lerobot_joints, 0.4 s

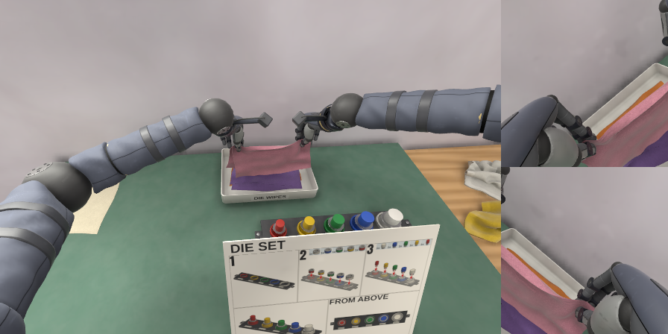R joints 103 37 -122 91 66 -36 60, 648 -161 195, 3 7 -100, 97 22 5, 0, tips 15 45 122, 23 55 125, 4 54 125, -13 48 122, -28 50 110. L joints 69 23 -72 90 37 -75 62, 632 36 198, 5 -7 -100, -100 7 -5, 0, tips 15 -40 125, 23 -52 126, 8 -51 126, -13 -47 122, -27 -49 109. Torso joints 803. Base. Head 0 48. Camera 129 0 663, 67 0 -74, 0 -100 0
{"right_j1.pos": 103.0, "right_j2.pos": 37.4, "right_j3.pos": -121.8, "right_j4.pos": 90.9, "right_j5.pos": 66.2, "right_j6.pos": -36.2, "right_j7.pos": 59.6, "right_grip.pos": 0, "right_thumb_x.pos": 15.3, "right_thumb_y.pos": 44.6, "right_thumb_z.pos": 122.0, "right_index_x.pos": 23.2, "right_index_y.pos": 54.9, "right_index_z.pos": 125.4, "right_middle_x.pos": 4.0, "right_middle_y.pos": 53.9, "right_middle_z.pos": 125.1, "right_ring_x.pos": -12.8, "right_ring_y.pos": 48.2, "right_ring_z.pos": 122.0, "right_little_x.pos": -27.6, "right_little_y.pos": 50.0, "right_little_z.pos": 109.6, "left_j1.pos": 68.6, "left_j2.pos": 22.9, "left_j3.pos": -72.2, "left_j4.pos": 90.2, "left_j5.pos": 37.3, "left_j6.pos": -75.2, "left_j7.pos": 61.9, "left_grip.pos": 0, "left_thumb_x.pos": 15.3, "left_thumb_y.pos": -39.9, "left_thumb_z.pos": 125.2, "left_index_x.pos": 22.5, "left_index_y.pos": -51.9, "left_index_z.pos": 126.2, "left_middle_x.pos": 7.8, "left_middle_y.pos": -51.4, "left_middle_z.pos": 126.4, "left_ring_x.pos": -12.9, "left_ring_y.pos": -47.1, "left_ring_z.pos": 121.5, "left_little_x.pos": -27.5, "left_little_y.pos": -48.9, "left_little_z.pos": 109.3, "t1.pos": 802.9, "forward.pos": 0.0, "left.pos": 0.0, "turn_left.pos": 0.0, "pan.pos": 0.0, "tilt.pos": 48.1}

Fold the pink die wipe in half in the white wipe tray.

{"right_j1.pos": 100.7, "right_j2.pos": 32.9, "right_j3.pos": -122.3, "right_j4.pos": 80.7, "right_j5.pos": 72.3, "right_j6.pos": -32.1, "right_j7.pos": 52.7, "right_grip.pos": 0, "right_thumb_x.pos": 19.6, "right_thumb_y.pos": 74.9, "right_thumb_z.pos": 104.1, "right_index_x.pos": 19.1, "right_index_y.pos": 33.9, "right_index_z.pos": 115.2, "right_middle_x.pos": 4.8, "right_middle_y.pos": 43.1, "right_middle_z.pos": 119.9, "right_ring_x.pos": -12.8, "right_ring_y.pos": 48.0, "right_ring_z.pos": 122.0, "right_little_x.pos": -27.5, "right_little_y.pos": 49.9, "right_little_z.pos": 109.6, "left_j1.pos": 69.7, "left_j2.pos": 19.8, "left_j3.pos": -71.8, "left_j4.pos": 81.2, "left_j5.pos": 37.4, "left_j6.pos": -70.8, "left_j7.pos": 57.9, "left_grip.pos": 0, "left_thumb_x.pos": 20.6, "left_thumb_y.pos": -80.5, "left_thumb_z.pos": 102.4, "left_index_x.pos": 18.3, "left_index_y.pos": -28.6, "left_index_z.pos": 115.2, "left_middle_x.pos": 5.1, "left_middle_y.pos": -39.2, "left_middle_z.pos": 119.6, "left_ring_x.pos": -12.6, "left_ring_y.pos": -47.3, "left_ring_z.pos": 122.0, "left_little_x.pos": -27.1, "left_little_y.pos": -48.8, "left_little_z.pos": 109.2, "t1.pos": 801.7, "forward.pos": 0.0, "left.pos": 0.0, "turn_left.pos": 0.0, "pan.pos": 0.0, "tilt.pos": 48.1}
